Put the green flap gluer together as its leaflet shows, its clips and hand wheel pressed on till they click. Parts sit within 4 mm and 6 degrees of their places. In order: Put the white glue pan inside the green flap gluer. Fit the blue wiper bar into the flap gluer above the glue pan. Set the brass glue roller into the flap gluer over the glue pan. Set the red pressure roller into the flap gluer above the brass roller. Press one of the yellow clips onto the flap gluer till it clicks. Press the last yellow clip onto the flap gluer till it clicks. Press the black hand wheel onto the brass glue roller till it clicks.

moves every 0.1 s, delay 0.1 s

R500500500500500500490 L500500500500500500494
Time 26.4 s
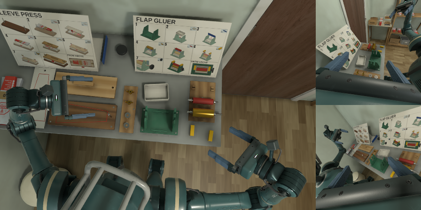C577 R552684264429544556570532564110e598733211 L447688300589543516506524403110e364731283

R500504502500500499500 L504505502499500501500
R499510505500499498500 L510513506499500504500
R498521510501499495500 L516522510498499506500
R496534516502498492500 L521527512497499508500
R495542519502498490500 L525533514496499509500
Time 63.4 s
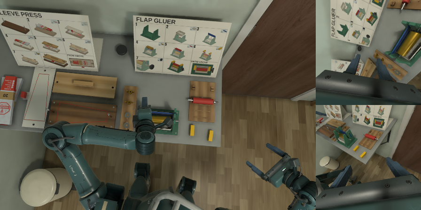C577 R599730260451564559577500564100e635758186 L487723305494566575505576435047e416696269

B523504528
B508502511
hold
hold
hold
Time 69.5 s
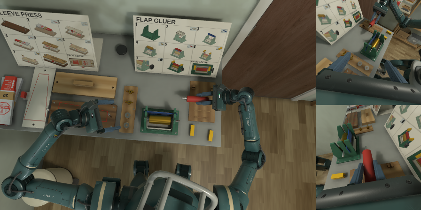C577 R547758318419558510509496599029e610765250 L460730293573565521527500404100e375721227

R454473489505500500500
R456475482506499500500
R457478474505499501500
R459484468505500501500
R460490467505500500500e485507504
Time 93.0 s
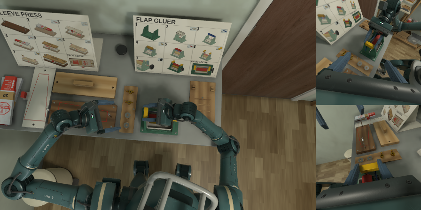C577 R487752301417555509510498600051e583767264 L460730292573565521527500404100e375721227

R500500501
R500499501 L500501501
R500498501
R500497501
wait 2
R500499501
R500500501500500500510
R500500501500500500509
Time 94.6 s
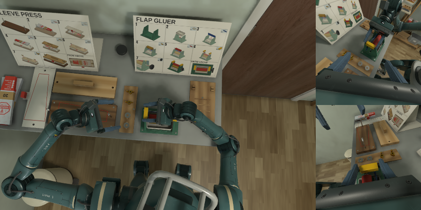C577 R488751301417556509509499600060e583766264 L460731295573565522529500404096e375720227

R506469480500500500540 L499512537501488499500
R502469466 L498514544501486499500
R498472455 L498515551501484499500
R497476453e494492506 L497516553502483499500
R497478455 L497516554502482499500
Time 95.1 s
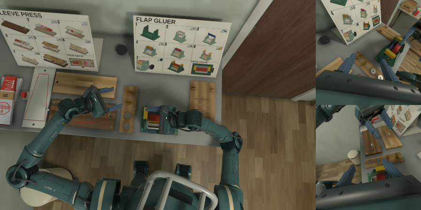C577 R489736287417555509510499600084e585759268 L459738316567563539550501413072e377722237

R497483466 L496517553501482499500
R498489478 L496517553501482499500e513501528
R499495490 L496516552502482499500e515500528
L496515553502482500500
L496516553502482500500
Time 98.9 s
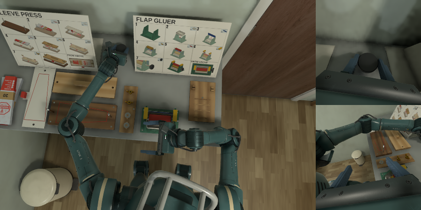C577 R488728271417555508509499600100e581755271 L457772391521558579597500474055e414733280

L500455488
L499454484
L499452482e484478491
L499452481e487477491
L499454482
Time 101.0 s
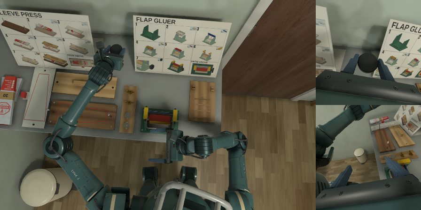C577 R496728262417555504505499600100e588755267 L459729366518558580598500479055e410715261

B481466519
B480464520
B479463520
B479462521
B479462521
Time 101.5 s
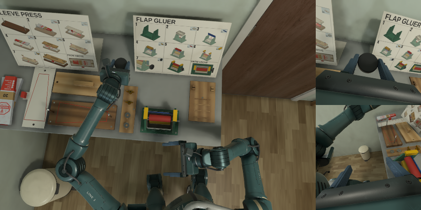C577 R510728249417555498497499600100e601755261 L465729349512558581599500486055e423715242

L500500500 B479463521
B480464520
B481466519
B482468518
B483470516
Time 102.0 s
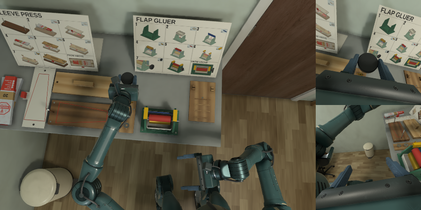C577 R525728237417555492489499599100e615755255 L472729333505558582600500494055e439715222

B484473515
B486477513
B489481511
B492485509
B494489506
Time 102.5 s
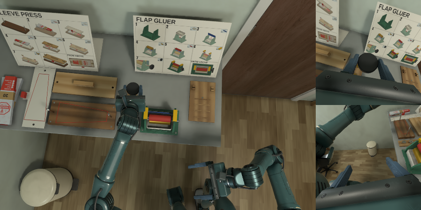C577 R535728229418555488484499599100e624755252 L477729323501557582600500499055e451715210

B496493503
hold
hold
hold
hold
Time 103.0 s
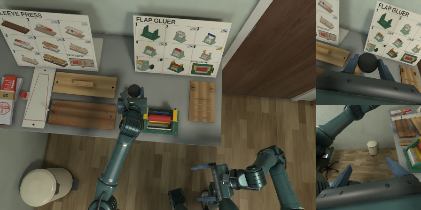C577 R537728228418555487484499599100e627755251 L479729321500558582600500500055e454715207

hold
R505498497 L506501498499501502500
R512495494 L512502496498502505500
R522491489 L522502494497504510500
R530488485 L531504491495506514500
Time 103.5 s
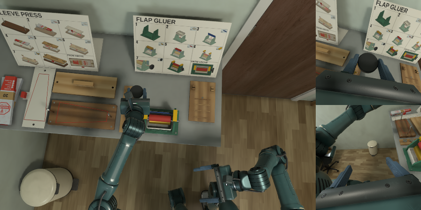C577 R540726226418555487484499599100e628755252 L482729320499559581600505498055e454715208

R536485482 L536506489494507515500
R539484480 L537505489494507516500
R538485481 L537505489494507516500
R533487483 L537505489494507516500
R524490487 L538505489494508516500
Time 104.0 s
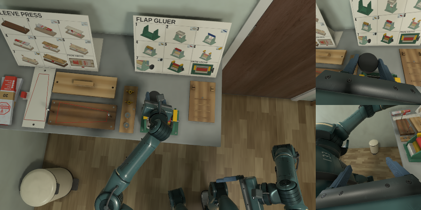C577 R560718216418555487484499599100e637749254 L502732314491566575593533483055e460710214

R516493492 L538505489494508516500e522485516
R508496496 L536506489494507516500
L533507489494507517500
L530510489494507517500
L527512490494507516500
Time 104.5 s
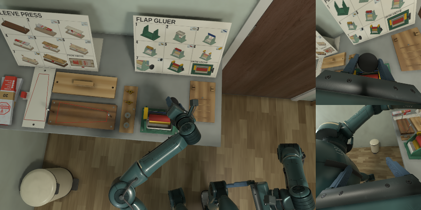C577 R566715213418555487484499599100e641745254 L521736308479569569575557466055e472704222

L523514490494508515500
L520516490494508516500
L517519490494507516500
L515520491494507516500
L513522491494507516500
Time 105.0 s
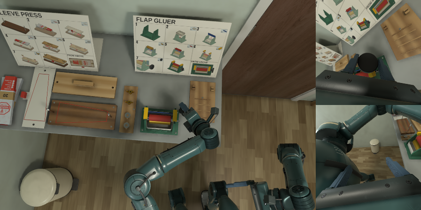C577 R566715213418555487483499599100e640745254 L533745302467568565549571450055e484702229

L512523491494507516500
L510524491494507516500
L509524491494507516500
L509524491494507516500
L509524491494507516500
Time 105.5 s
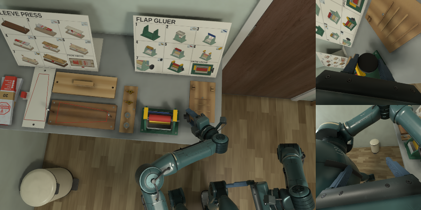C577 R566715213418555487483499599100e640745254 L538758297456564563518575437055e494704233

L507522492494507515500
L504519493495506513500
L498512496497504508500
L492506499499502504500
L493503500
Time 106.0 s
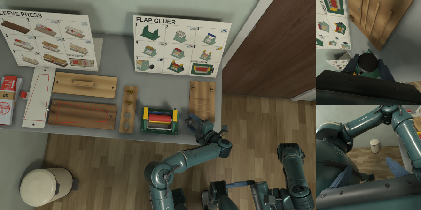C577 R566715213418555487483499599100e640745254 L540767294448558563494571430055e503707236

hold
L500500500
hold
hold
L494504499499501501500
L489507499
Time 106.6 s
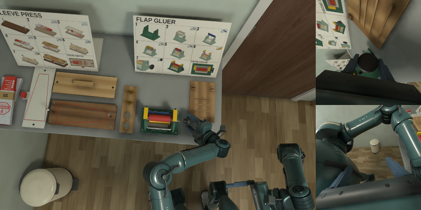C577 R566715213418555487483499599100e640745254 L538768294448558563494571430055e502707236

L488506499
L490502500
L491500501499500500500
L492499501
L492500501
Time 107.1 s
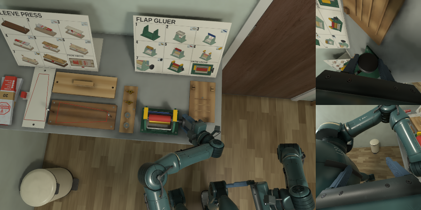C577 R566715213418555487483499599100e640745254 L533770294448558563492570429055e497707235

L492500501
hold
L498500500
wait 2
L497500500
L494500501
L492500501
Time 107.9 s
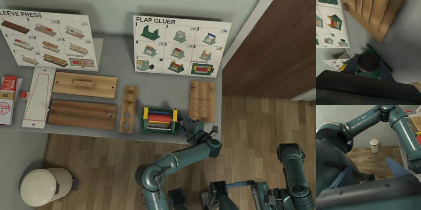C577 R566715213418555487483499599100e641745254 L531770294449558563492570429055e495707234

L490500501
L487500502
L485500502
L483500503
L481500503
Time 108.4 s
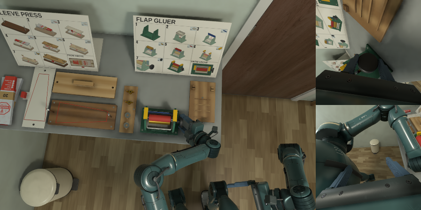C577 R567715213418555487483499599100e641745254 L530770294451559564492570429055e493706234

L479501503
L476501504
L498501500500500500500
hold
hold
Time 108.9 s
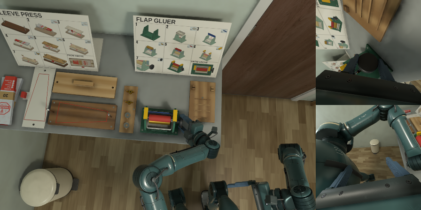C577 R566715213418555487483499599100e641745254 L530770294452560564492570429055e492706233

hold
hold
hold
L499501500
L501501500
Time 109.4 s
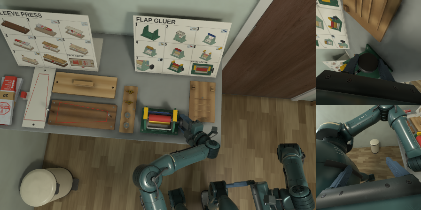C577 R566715213418555487483499599100e640745254 L530770294451559564492570429055e493706234

L503500499
L505500499
hold
hold
hold
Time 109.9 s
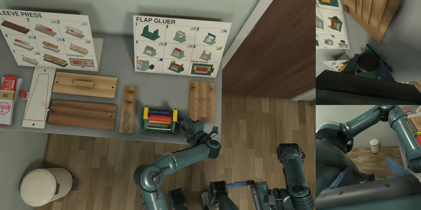C577 R566715213418555487483499599100e640745254 L531770294451559564492570429055e494707234

hold
L501500500500501500510
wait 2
L500500500
hold
L500500500
hold
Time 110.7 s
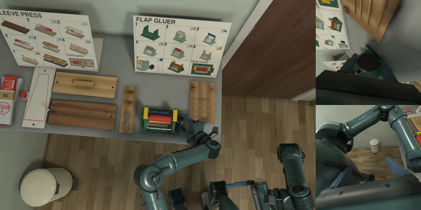C577 R566715213418555487483499599100e640745254 L531770294451559564492570429065e493707234

hold
hold
hold
L501500500
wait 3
L504495495
L508488490500500500540
L509474487500500500540
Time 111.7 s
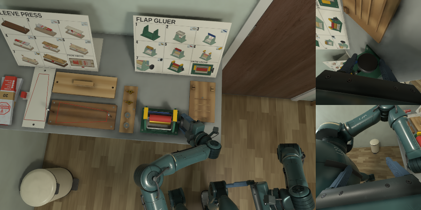C577 R566715213418555487483499599100e640745254 L532769293451559564492570429065e494706234

L506463486500500500540
L501455490500499500534
L497455496
L497466503
L498480505
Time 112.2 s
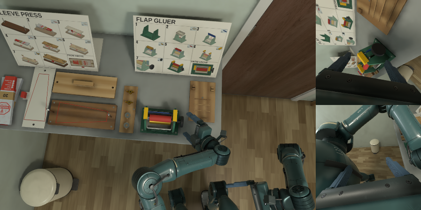C577 R566715213418555487483499599100e640745254 L534749287451559564492570429103e492695230

L501489497
L505493484
L509493470e501488495
L510492462500501500500e506476490
L509494467e508474489
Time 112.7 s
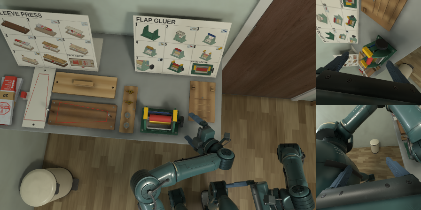C577 R566715213418555487483499599100e640745254 L536742282451559564492570429110e492690228

L504497481e506484493
L501500494
L500501499
hold
hold
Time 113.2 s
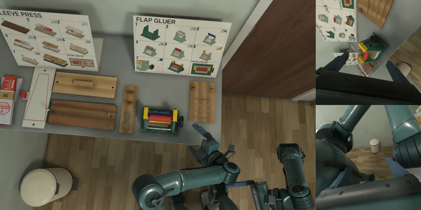C577 R566715213418555487483499599100e641745254 L538741272452559564491570429110e494683225

hold
hold
hold
hold
hold
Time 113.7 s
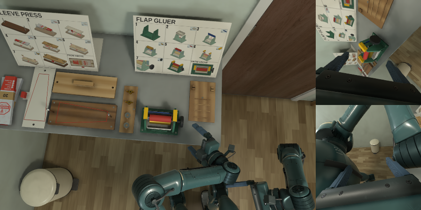C577 R566715213418555487483499599100e641745254 L538740272452559564491570429110e494683225

hold
hold
hold
hold
hold
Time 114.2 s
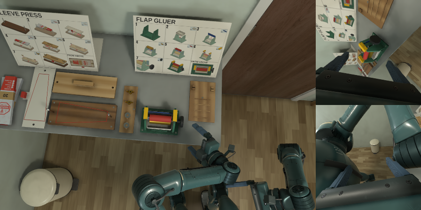C577 R566715213418555487483499599100e641745254 L538740272452559564491570429110e494683225

done
